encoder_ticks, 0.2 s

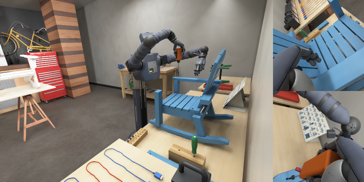R joints 124 8 -72 103 101 -77 46, 333 135 586, 2 -2 -100, 54 84 -1, 37, tips 18 20 124, 20 71 126, 4 73 126, -13 64 121, -28 67 109. L joints 102 54 -91 100 119 -67 -36, 510 169 416, 1 0 -100, -20 98 0, 74, tips 15 -2 124, 24 -91 126, 7 -91 125, -10 -40 66, -21 -39 60. Torso joints 721. Base. Camera 1070 -1007 664, -74 60 -30, 65 76 -7
3453,2141,1225,3214,3196,1169,2575,37,18,20,124,20,71,126,4,73,126,-13,64,121,-28,67,109,3213,2663,1015,3181,3402,1290,1643,74,15,-2,124,24,-91,126,7,-91,125,-10,-40,66,-21,-39,60,721,0,0,2048

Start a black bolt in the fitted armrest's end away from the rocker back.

3453,2141,1225,3213,3196,1169,2574,22,17,48,116,20,55,122,5,61,122,-12,62,121,-27,67,109,3218,2687,993,3243,3388,1325,1677,73,15,-3,124,24,-91,126,6,-91,125,-10,-40,66,-21,-39,59,721,0,0,2048
